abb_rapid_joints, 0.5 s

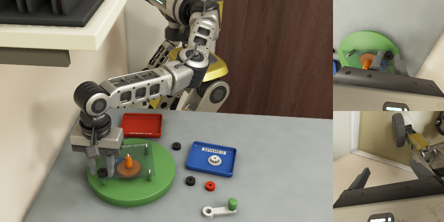R joints -42 9 -1 83 9 -41 0, 42 -271 459, 0 0 -100, 0 100 0, 110. L joints 78 53 -65 46 -106 96 -135, 520 518 919, 0 0 -100, 82 -58 0, 33. Torso joints 377. Base. Camera 660 1136 1532, -37 -73 -58, -89 45 0
T_ROB_R: MoveAbsJ [-41.8,9.2,-1.4,82.6,9.3,-40.8,0.2], vmax, fine, tool0;
T_ROB_R: g_MoveTo 110.0;
T_ROB_L: MoveAbsJ [78.3,53.2,-64.6,46.0,-106.4,96.5,-135.0], vmax, fine, tool0;
T_ROB_L: g_MoveTo 33.1;
Set_torso [377.5];
Set_base [0.0,0.0,0.0];

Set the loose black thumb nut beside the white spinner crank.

T_ROB_L: g_MoveTo 0.1;
